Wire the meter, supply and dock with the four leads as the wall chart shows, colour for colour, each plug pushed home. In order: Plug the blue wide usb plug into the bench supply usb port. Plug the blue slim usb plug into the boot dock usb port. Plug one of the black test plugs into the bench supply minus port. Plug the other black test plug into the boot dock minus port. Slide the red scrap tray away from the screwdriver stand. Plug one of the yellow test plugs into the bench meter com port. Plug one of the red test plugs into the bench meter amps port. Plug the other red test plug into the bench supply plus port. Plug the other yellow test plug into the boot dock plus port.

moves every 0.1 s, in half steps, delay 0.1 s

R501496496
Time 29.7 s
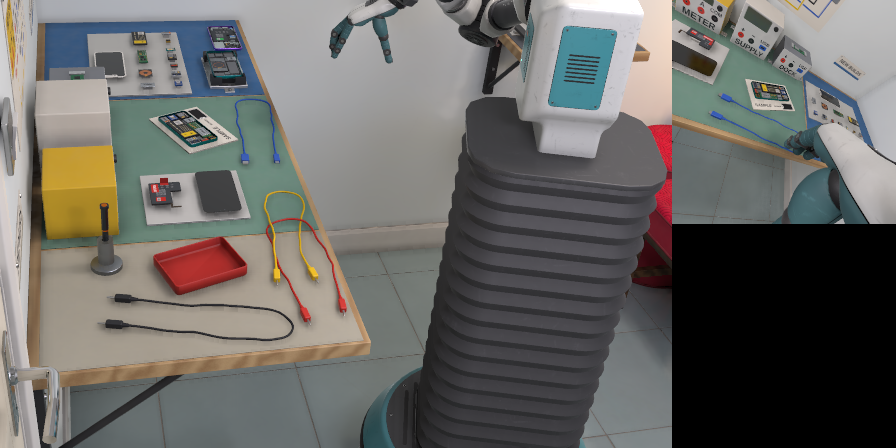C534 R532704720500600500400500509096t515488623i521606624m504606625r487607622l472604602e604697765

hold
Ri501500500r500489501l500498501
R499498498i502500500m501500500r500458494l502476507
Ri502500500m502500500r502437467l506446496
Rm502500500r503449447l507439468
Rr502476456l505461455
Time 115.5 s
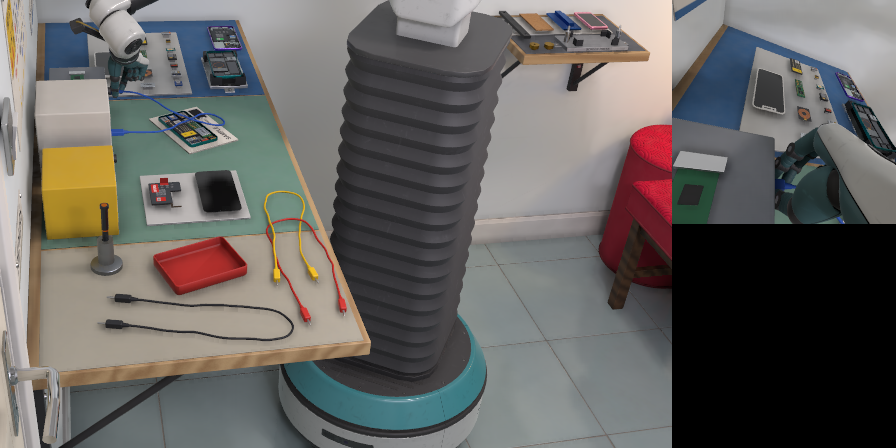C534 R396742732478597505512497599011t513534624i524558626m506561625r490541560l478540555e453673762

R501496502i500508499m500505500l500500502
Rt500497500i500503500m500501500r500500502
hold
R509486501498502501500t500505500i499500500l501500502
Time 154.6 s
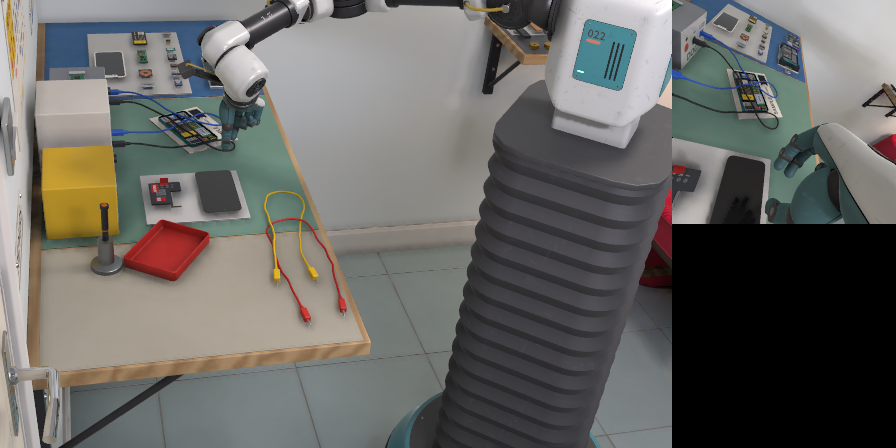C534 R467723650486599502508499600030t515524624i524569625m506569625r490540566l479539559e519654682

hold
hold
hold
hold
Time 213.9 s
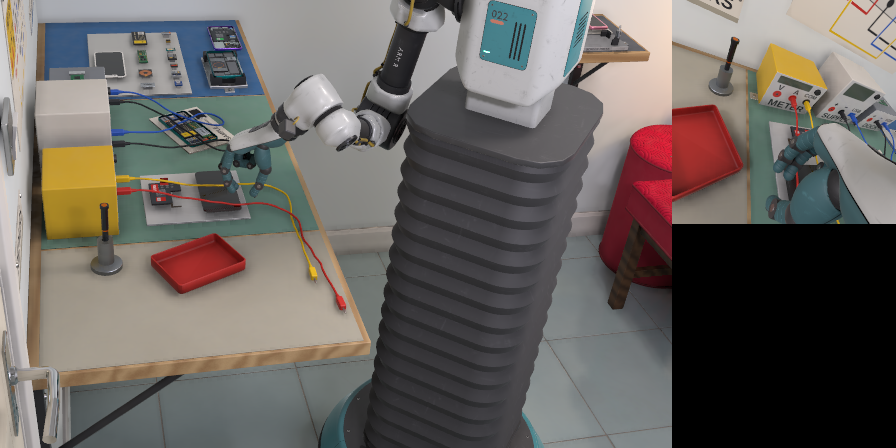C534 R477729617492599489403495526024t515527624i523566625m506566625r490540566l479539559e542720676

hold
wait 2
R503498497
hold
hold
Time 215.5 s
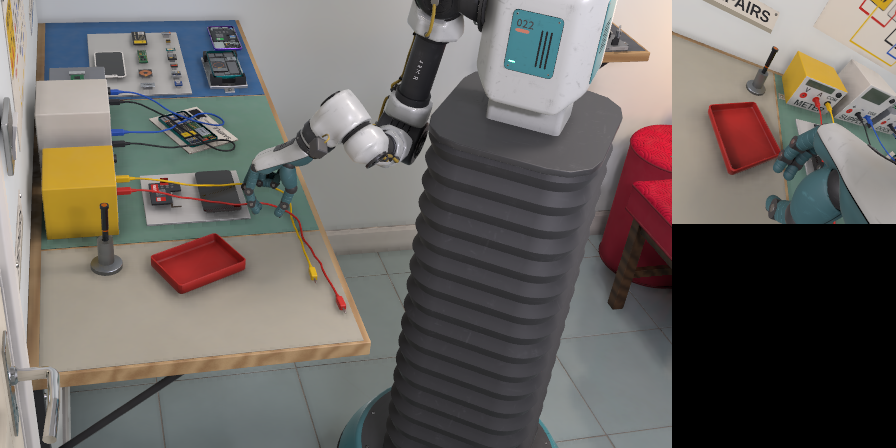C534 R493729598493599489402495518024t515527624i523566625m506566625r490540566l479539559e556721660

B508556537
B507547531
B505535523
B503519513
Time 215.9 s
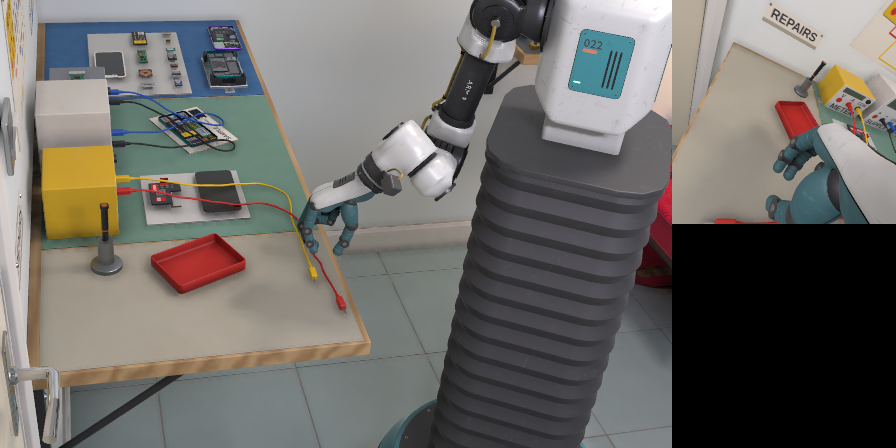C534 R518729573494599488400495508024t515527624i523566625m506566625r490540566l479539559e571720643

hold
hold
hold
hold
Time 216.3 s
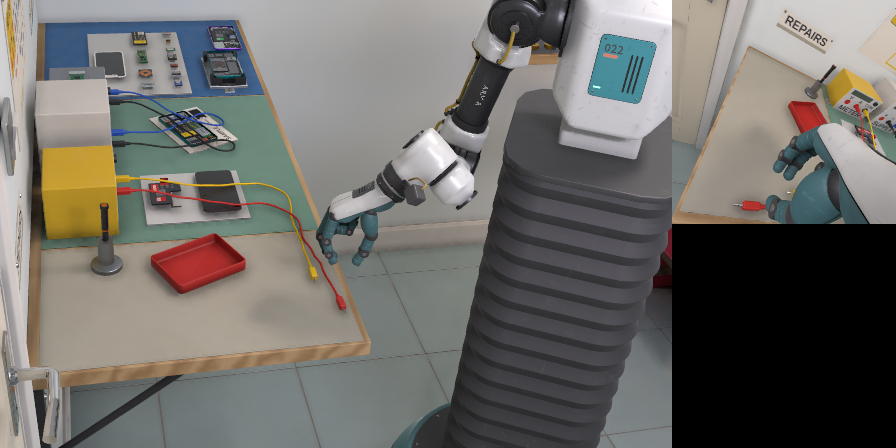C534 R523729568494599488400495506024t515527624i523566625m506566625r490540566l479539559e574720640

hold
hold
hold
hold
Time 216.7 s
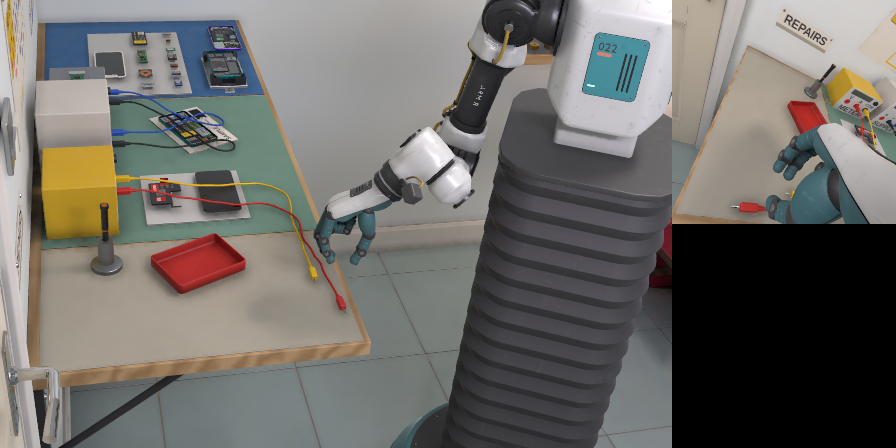C534 R523729569494599488400495506024t515527624i523566625m506566625r490540566l479539559e575720639

hold
hold
hold
R506522500502500499500
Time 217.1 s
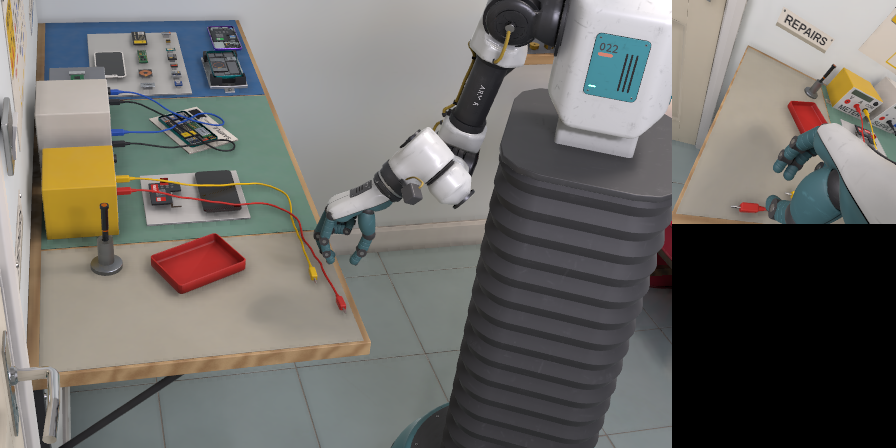C534 R522729569494599488400495506024t515527624i523566625m506566625r490540566l479539559e575720640

R508546504505500496500
R506560504
R503552501503502497500
R502532499
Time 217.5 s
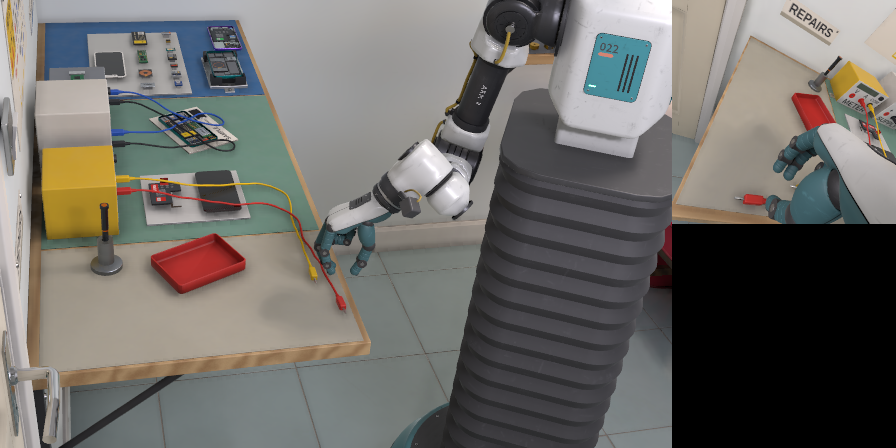C534 R523737569496599490400497506024t515527624i523566625m506566625r490540566l479539559e577720642

R502510499500500500500
hold
hold
hold
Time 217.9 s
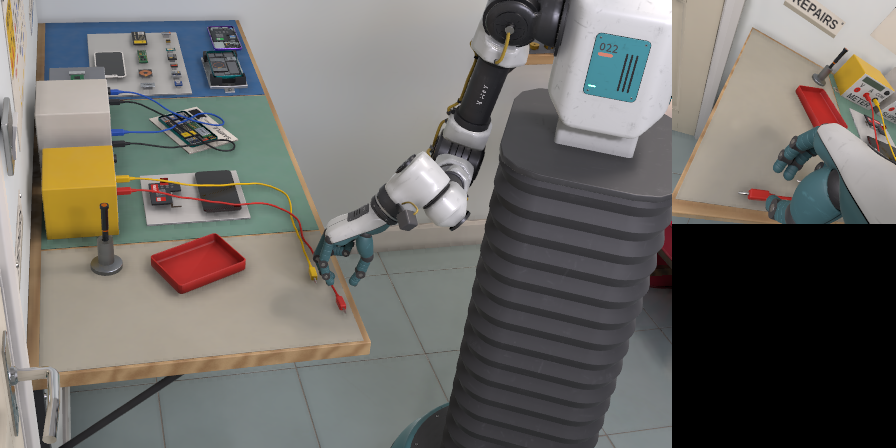C534 R523741570497599491400497506024t515527624i523566625m506566625r490540566l479539559e578720643

R502508499500488500500
R501518502500474500500
R499524504500468500500
R499522504500470500500
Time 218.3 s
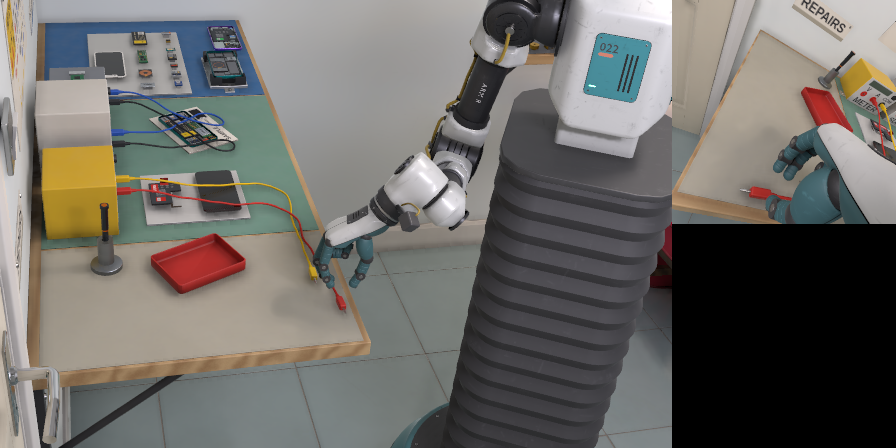C534 R523743570497600490400497498024t515527624i523566625m506566625r490540566l479539559e577719647

R503528501500480500500
R504534499
R503530497
R501522497
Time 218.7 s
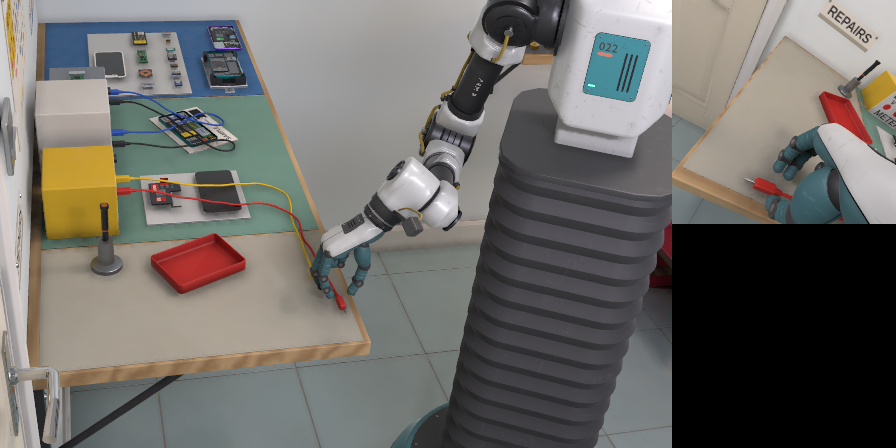C534 R523749570499600490401497483024t515527624i523566625m506566625r490540566l479539559e575717654

hold
hold
R502500499
Rt500504500i500496500m500496500
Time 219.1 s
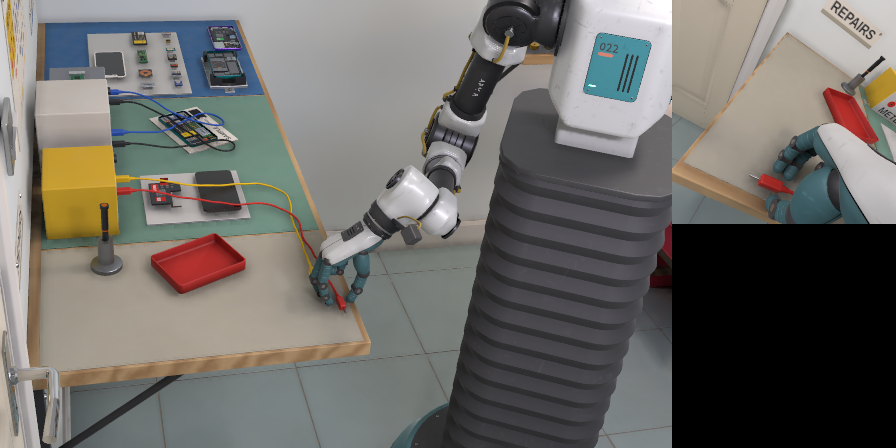C534 R523752570499599490401497484024t515527624i523566625m506565625r490540566l479539559e576717654

hold
Rt500504500i500496500m500495500
Rt500504500i500496500m500496500
Ri500496500m500496500
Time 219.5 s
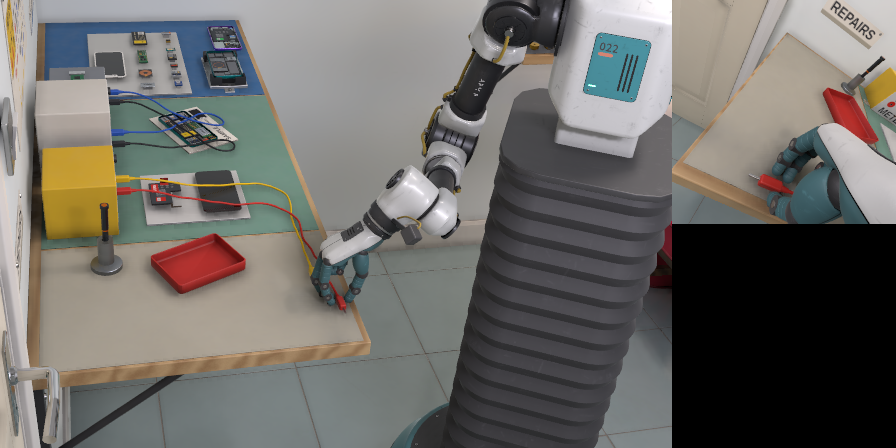C534 R523752570499599490401497484016t515531624i523562625m506561625r490540566l479539559e576717654

Rt500499500i500496500m500496500
Ri500495500m500496500
Ri500495500m500496500
Ri500495500m500496500
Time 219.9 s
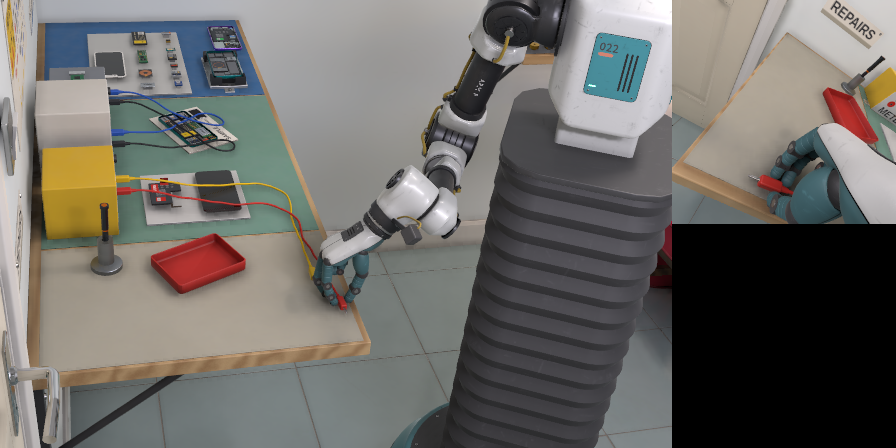C534 R523752570499600490401497484011t515530624i524557625m506557625r490540566l479539559e576717654

Ri500495500m500496501
Ri500497500m500496501
Rt500503499i500499499m500501500
Rt501513497i499496498m500498498r500500499l500500499
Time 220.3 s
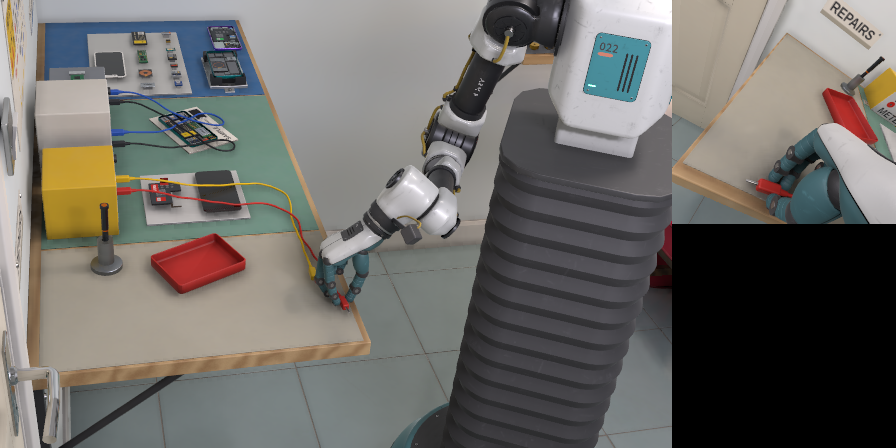C534 R523752570498599490401497484009t515529625i524553626m506553626r490540566l479539559e576717654

Rt502521494i498492497m499494496r500500497l501500498
Rt502525491i497488495m499490495l501500497
Rt502524491r500500497
Rt503524491i497487495m500489495r500500497l501500497
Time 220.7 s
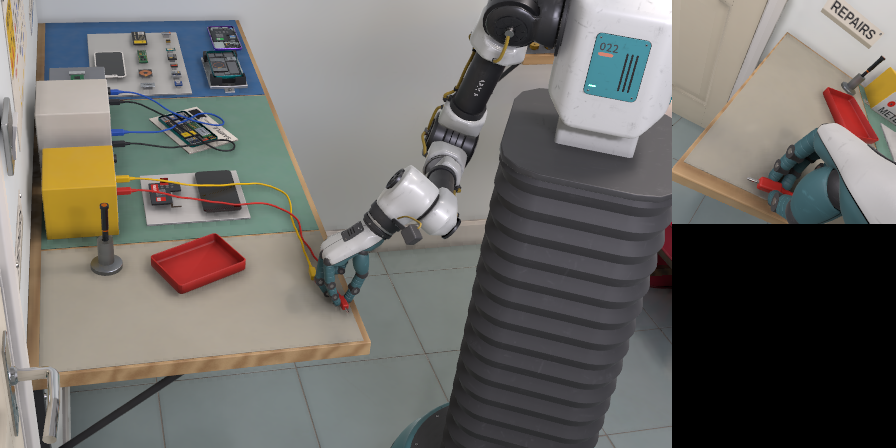C534 R523752570499600490401497484005t515533624i524553626m506553624r490540563l479539557e576717654

Rt503524491
Ri496487495r500500497l500500498
Rt502525491i495487495m498489495l500500498
Rr500501497
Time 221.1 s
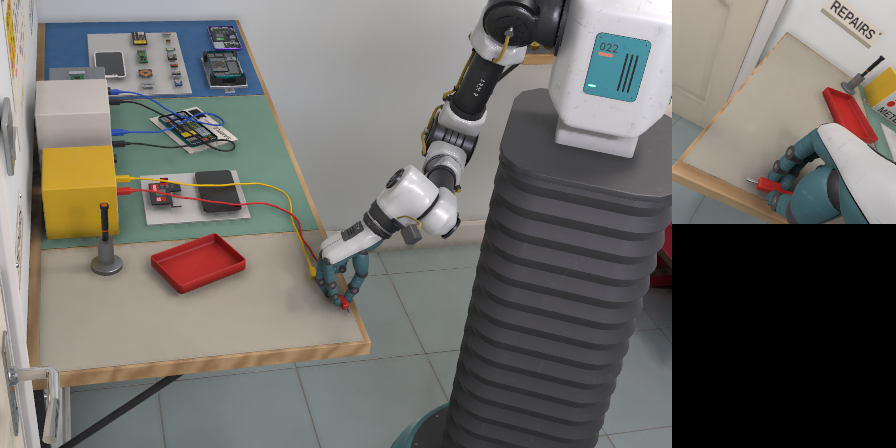C534 R523752571499600490401497484005t515532624i524552626m508553625r490540560l479539554e576717654

R501498497
R502486499t503526490i497485494m498488494r500501498l500501499
R499468503498506501500
R490440512493516505500t502522492i498486494m500490495r500501498l500501499
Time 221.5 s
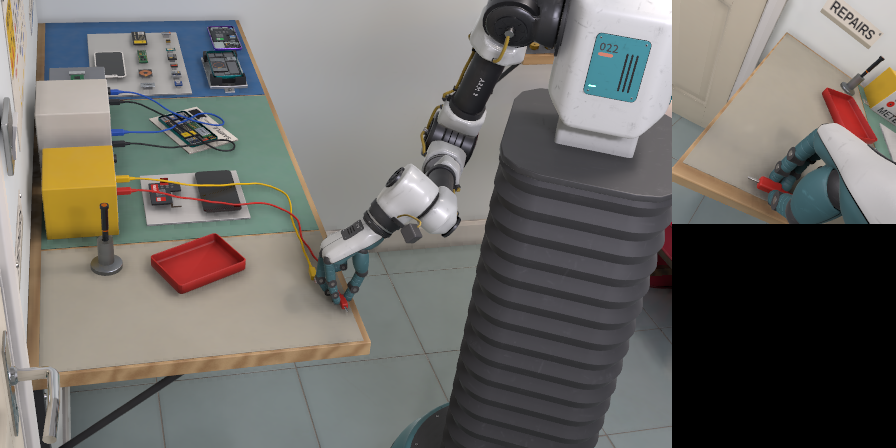C534 R523751571499599490401497484005t515533624i523553626m505552625r490541558l479539552e576717654

R478420527490530508500t502519494i499488495m502492496l500501499
R467418550491542512500
R462430565494548513500t502521493i497488495r499501499l500501499
R458444572497548514500t502524492i496488495m498490495
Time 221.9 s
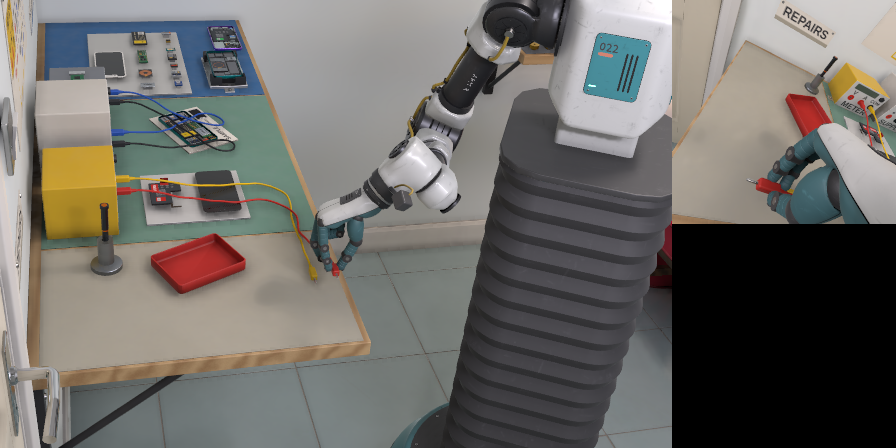C534 R517737578490598485401491507005t515532625i525552626m507552625r490542556l478541551e568714657

R457456569499544515500t503526491i495487495m498489494l500501500
R463468556500534513500t503527490i495486495m499488494r500501500
R476480539499522509500
R490490519499512504500t503527490i495485494
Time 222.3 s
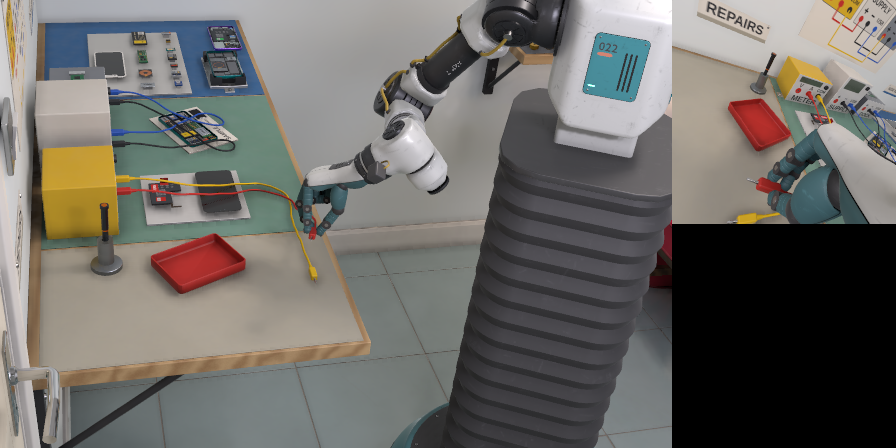C534 R509729591478597487407483533005t515532625i525552626m508552626r490543556l478542551e552704666

Rt502522493i495489495m496489495
hold
Ri496488495
hold
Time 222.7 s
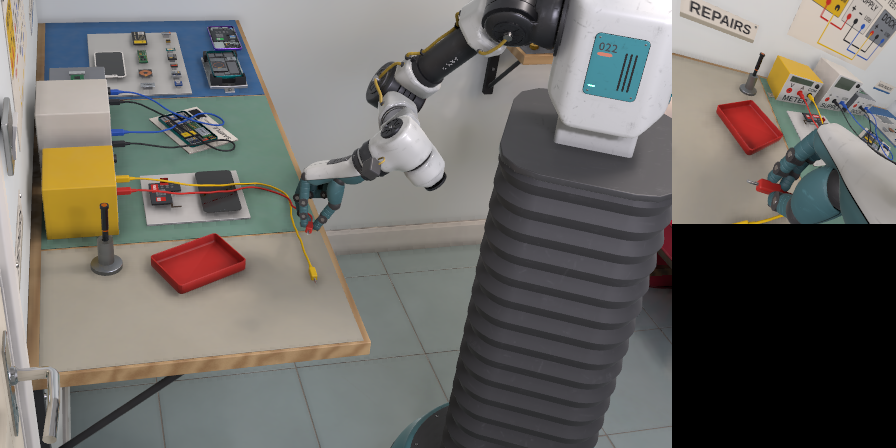C534 R508728593477596488408482536005t514532625i524551626m506552626r490543556l478542551e548700668

R501498497
hold
B499497498
B497491495
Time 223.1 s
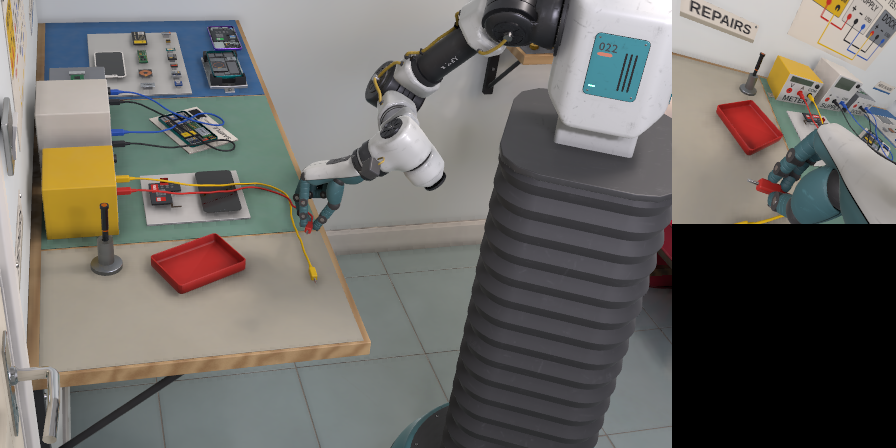C534 R508728593477597488408482536005t514532625i524552626m506552626r490543556l478542551e548699668

B495485491
B492479487
B490473483
B488468481
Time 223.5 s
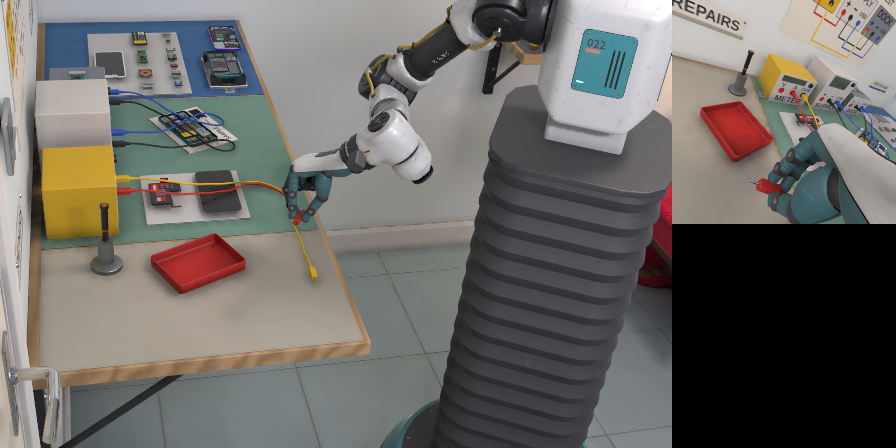C534 R501728600476597489410482539005t514532625i524552626m506552626r490543556l478542551e544699674

B487465479
B486462477
B486461476
B486461476
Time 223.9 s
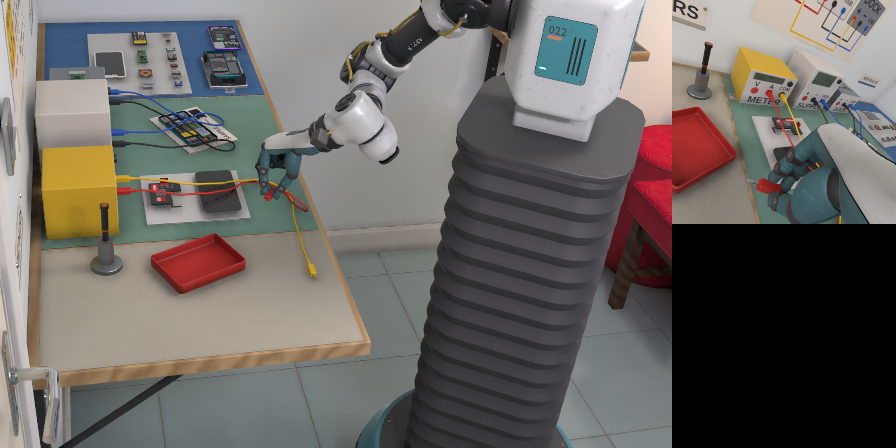C534 R487728619476597490412482545005t514532625i524552626m506552626r490543556l478542551e535699689

B486462476
B487463478
B488466480
B489470482
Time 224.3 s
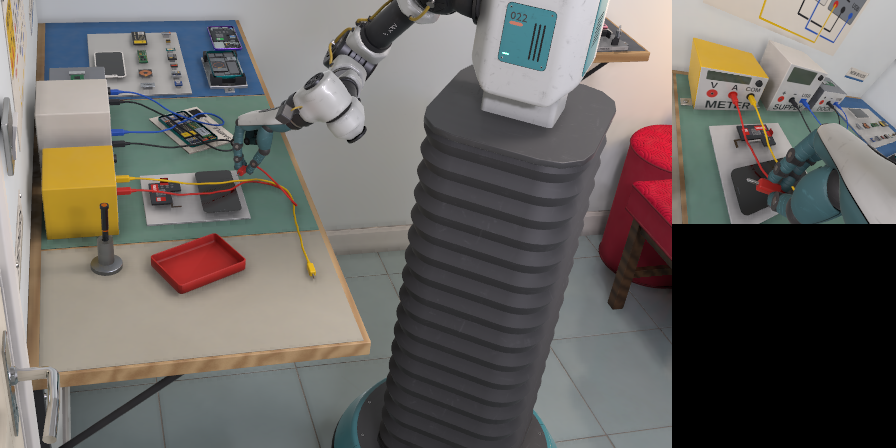C534 R474728639475596492415482550005t514532625i524552626m506552626r490543556l478542551e527700705

B490475484
B493481488
B495487492
B498493496
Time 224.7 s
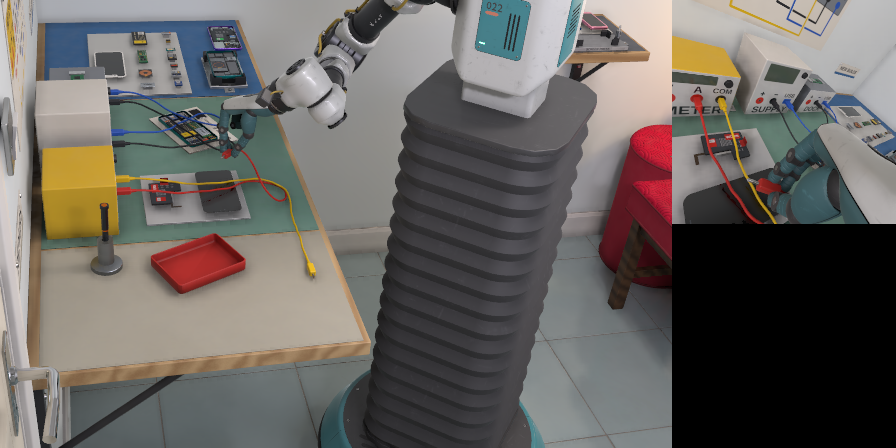C534 R467728653475597493418482554005t514532625i524552626m506552626r490543556l478542551e522700717

hold
hold
hold
hold
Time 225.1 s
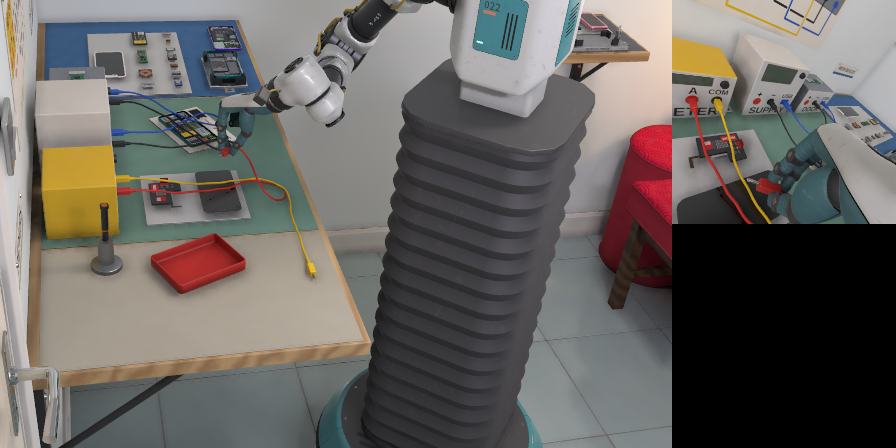C534 R466728653475596493418482554005t514532625i524552626m506552626r490543556l478542551e522700719

hold
R479504506498510501500
R453510512496522501500
R419520523493538505500
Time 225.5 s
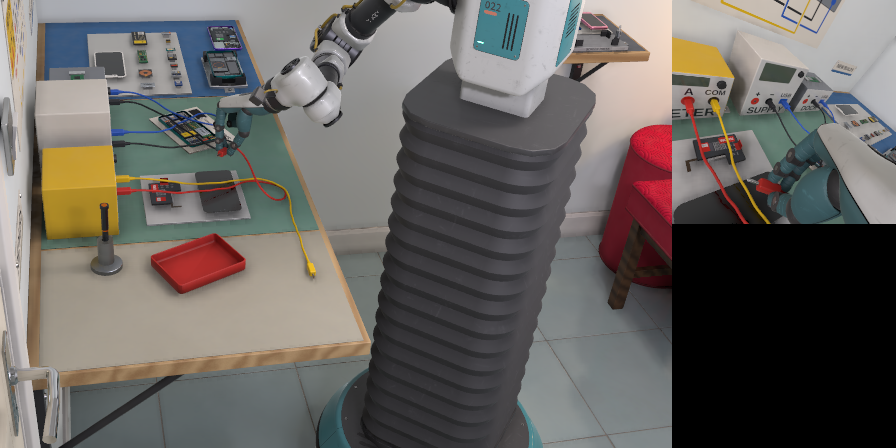C534 R464729655474596493420483558005t514532625i524552626m506552626r490543556l478542551e519698719

R396526531489552506500
R386528537486560507500t503524492
R388526538481562507500t503526491i496486495m500488494
R391528535477558506500t503528490i496485494m499487493
